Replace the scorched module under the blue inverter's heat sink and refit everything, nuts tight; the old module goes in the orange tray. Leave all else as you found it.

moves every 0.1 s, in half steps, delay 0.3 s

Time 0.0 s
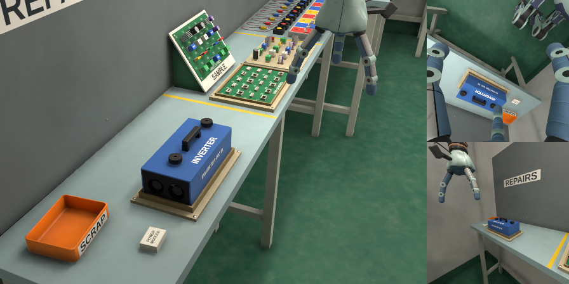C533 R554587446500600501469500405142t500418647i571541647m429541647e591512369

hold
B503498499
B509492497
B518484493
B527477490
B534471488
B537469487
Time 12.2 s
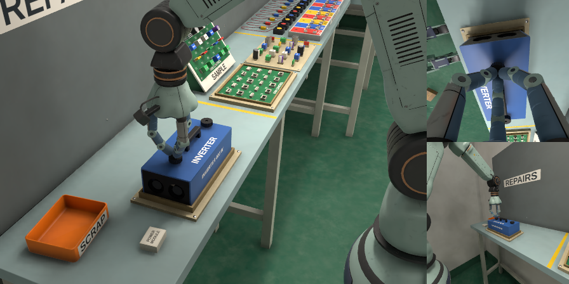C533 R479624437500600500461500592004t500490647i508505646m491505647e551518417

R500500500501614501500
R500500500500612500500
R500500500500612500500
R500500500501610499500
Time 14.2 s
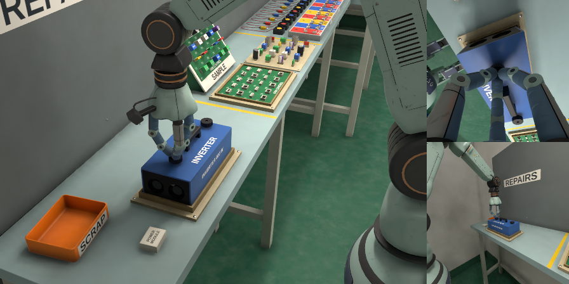C533 R478625437499600500459500591003t500490646i507505646m491504646e550519417

R499522501499380499500i504500501m500503501
R499522501501382499500
R499522501501380499500
R499522501499378499500t500497502
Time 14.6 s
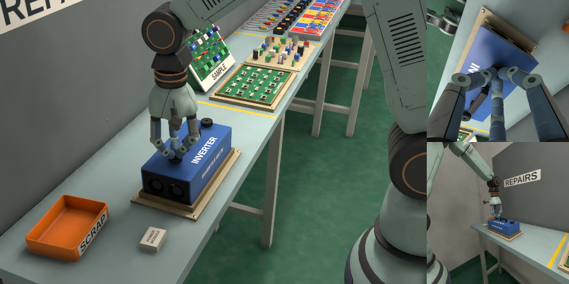C533 R479625437499600500404499527003t500490647i508505646m492504646e550519417

R499522501499380499500m499503502
R499522501499382499500i503500502m498503502
R500522500499380499500i503500502m498503502
R500522500499380499500t500496502
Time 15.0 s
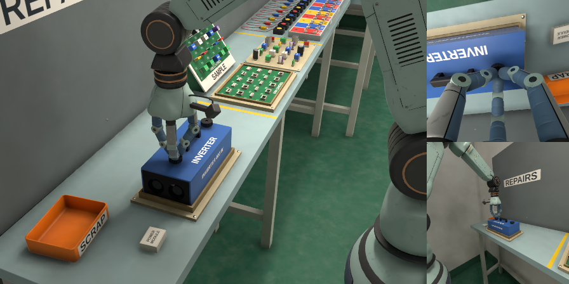C533 R479625437500600500418500443003t500491646i509505646m492504646e550519417

R499522499499380499500
R499522499499382499500m497504502
R500522500497380500500t500495502
R500522500499380499500
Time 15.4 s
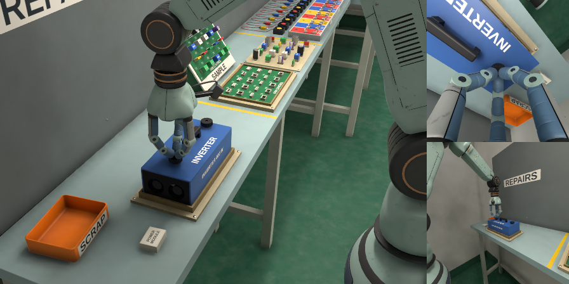C533 R479625437500600500491500400003t500491646i509505646m492505646e550519417

R500522500499396499500
R500522500499416499500i504500502m497504502
R500522500500448500500
hold
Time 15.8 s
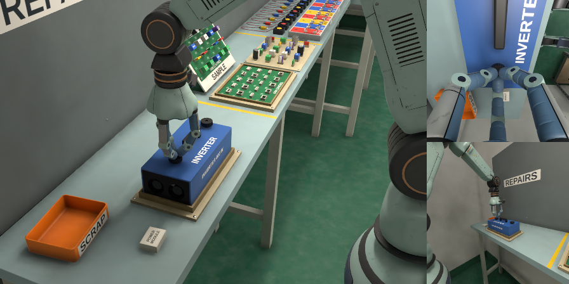C533 R479625437500600500570500428003t500491646i508505646m492504646e550519417

R500522500499494499500t500494503m496504503
Rm496505503
Ri504500503
R500520500t500490503i508502503m492507503
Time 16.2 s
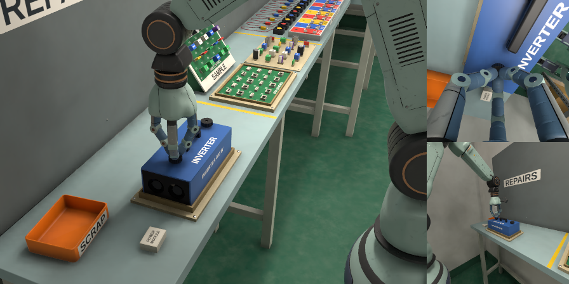C533 R479625437499600501588501452003t500491646i508505646m492504646e550519417

R500510500t500489503i509503503
R500498500499500499500t500488503m491508503
R500494500500522500500t500489503i509504503m492507503
R500496500501552499500t500505500i500500501m500500501
R500496500501582499500t500509497i492497497m507494497
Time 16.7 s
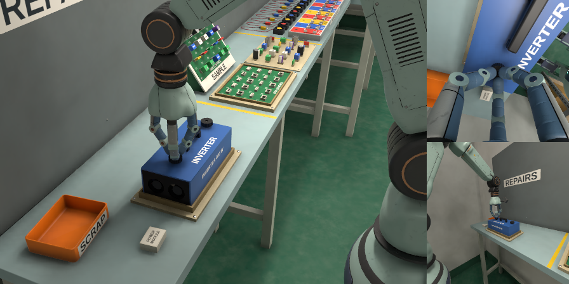C533 R479625437500600500588500453011t500486647i511505647m489507647e550519417

R500498500500604500500t500508498i493497498m506494498
R500500500501616501500t500507497i491496496m508494496
R500500500500620500500t500503500i498500500m502498500
R499500499500618500500t500504498i494497497m506496497
